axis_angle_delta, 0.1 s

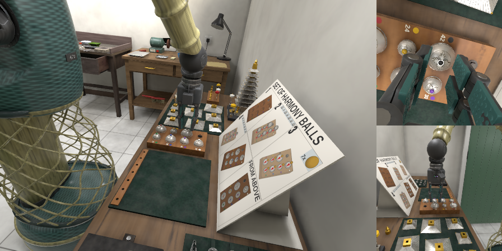R 672 -100 80, 0 0 -100, 100 -9 0, 31. Camera 705 -696 429, -4 86 -52, 99 10 8

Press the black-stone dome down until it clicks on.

position: -1.1 -1.4 4.5; rotation: 0.00 0.00 -1.00 6.8; gripper: 6.5
